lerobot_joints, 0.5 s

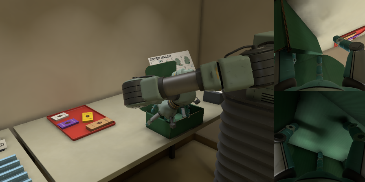R joints 65 13 -82 82 99 -107 13, 507 -31 795, 0 -1 -100, 4 100 -1, 128, tips 0 -69 147, 65 37 145, -61 39 145. L joints 72 35 -105 123 55 -106 49, 511 148 853, 67 7 -74, -11 99 0, 83, tips 0 50 147, 45 -18 146, -43 -25 146. Torso joints 381. Base. Camera -221 874 1367, 72 -61 -33, -65 -76 -3
{"right_j1.pos": 64.6, "right_j2.pos": 13.4, "right_j3.pos": -81.8, "right_j4.pos": 81.6, "right_j5.pos": 99.1, "right_j6.pos": -107.4, "right_j7.pos": 13.1, "right_grip.pos": 90, "right_thumb_x.pos": 0.0, "right_thumb_y.pos": -69.0, "right_thumb_z.pos": 146.5, "right_index_x.pos": 65.3, "right_index_y.pos": 37.3, "right_index_z.pos": 144.9, "right_middle_x.pos": -61.1, "right_middle_y.pos": 38.9, "right_middle_z.pos": 145.2, "left_j1.pos": 72.1, "left_j2.pos": 34.8, "left_j3.pos": -105.1, "left_j4.pos": 123.0, "left_j5.pos": 54.9, "left_j6.pos": -105.6, "left_j7.pos": 48.8, "left_grip.pos": 59, "left_thumb_x.pos": 0.0, "left_thumb_y.pos": 50.0, "left_thumb_z.pos": 146.8, "left_index_x.pos": 45.2, "left_index_y.pos": -18.4, "left_index_z.pos": 145.7, "left_middle_x.pos": -43.1, "left_middle_y.pos": -25.4, "left_middle_z.pos": 146.5, "t1.pos": 380.9, "forward.pos": 0.0, "left.pos": 0.0, "turn_left.pos": 0.0}

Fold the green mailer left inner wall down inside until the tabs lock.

{"right_j1.pos": 63.0, "right_j2.pos": 14.0, "right_j3.pos": -81.4, "right_j4.pos": 80.6, "right_j5.pos": 97.5, "right_j6.pos": -106.0, "right_j7.pos": 11.2, "right_grip.pos": 80, "right_thumb_x.pos": 0.0, "right_thumb_y.pos": -69.7, "right_thumb_z.pos": 146.7, "right_index_x.pos": 58.9, "right_index_y.pos": 33.6, "right_index_z.pos": 147.0, "right_middle_x.pos": -59.4, "right_middle_y.pos": 34.6, "right_middle_z.pos": 147.0, "left_j1.pos": 71.0, "left_j2.pos": 35.3, "left_j3.pos": -104.1, "left_j4.pos": 123.4, "left_j5.pos": 55.4, "left_j6.pos": -107.4, "left_j7.pos": 52.6, "left_grip.pos": 47, "left_thumb_x.pos": 0.0, "left_thumb_y.pos": 49.7, "left_thumb_z.pos": 146.7, "left_index_x.pos": 33.2, "left_index_y.pos": 1.2, "left_index_z.pos": 141.1, "left_middle_x.pos": -42.8, "left_middle_y.pos": -25.3, "left_middle_z.pos": 146.5, "t1.pos": 380.5, "forward.pos": 0.1, "left.pos": 0.0, "turn_left.pos": 0.0}
